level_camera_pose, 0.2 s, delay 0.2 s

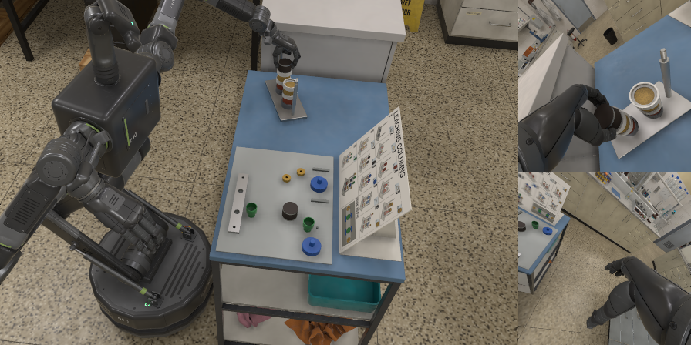R -239 856 563, 0 100 0, 95 0 -32, 96, tips 15 -12 123, 21 106 124, 4 106 125, -13 107 122, -28 104 102. L 141 1136 1538, 1 100 0, -99 1 -12, 43, tips 15 -17 124, 24 -75 125, 6 -75 125, -10 -43 56, -22 -41 51. Base. Camera 1283, 3 76 65, 100 -3 0
R440714391500600500595500468096t500500500i500500500m500500500r500500500l500500500 L535784634501600500401501488043t500500500i500500500m500500500r500500500l500500500 B500500500

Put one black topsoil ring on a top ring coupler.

L535785634501600500401501488041r500501500l501500501
